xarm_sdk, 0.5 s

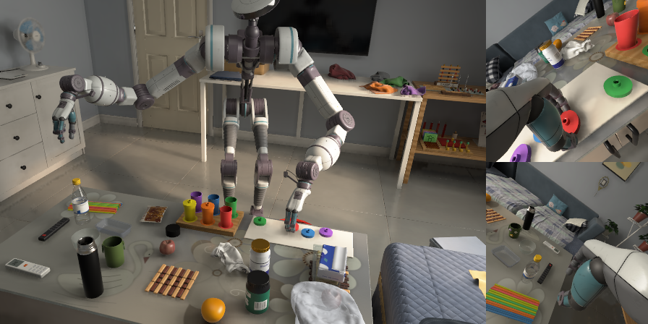R 520 -852 354, 7 -1 -100, 96 -25 7, 27, tips 21 25 153, 22 90 154, 9 54 93. L 744 164 28, 0 -1 -100, -91 42 0, 52, tips 21 -18 153, 30 -91 154, 5 -90 154. Camera 2145 -167 967, -91 7 -41, 6 100 3
right.set_servo_cartesian([519.8, -852.0, 354.0, 175.8, -0.4, 75.4])
right.set_gripper_position(190)
right.move_thumb(21.3, 25.4, 153.3)
right.move_index(22.0, 90.4, 154.5)
right.move_middle(8.7, 54.3, 92.8)
left.set_servo_cartesian([743.7, 163.6, 28.1, -179.9, -0.3, -114.8])
left.set_gripper_position(373)
left.move_thumb(20.9, -17.9, 153.2)
left.move_index(29.5, -91.1, 154.2)
left.move_middle(5.3, -89.9, 154.3)

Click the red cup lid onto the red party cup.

right.set_servo_cartesian([519.9, -852.0, 354.0, 175.8, -0.4, 75.4])
right.move_thumb(21.5, 25.7, 153.0)
right.move_index(21.8, 90.0, 154.4)
right.move_middle(8.6, 53.6, 92.4)
left.set_servo_cartesian([743.5, 144.7, 85.3, -179.6, -0.2, -114.8])
left.set_gripper_position(266)
left.move_thumb(22.0, -28.1, 152.5)
left.move_index(30.0, -85.9, 153.6)
left.move_middle(5.5, -87.7, 154.1)
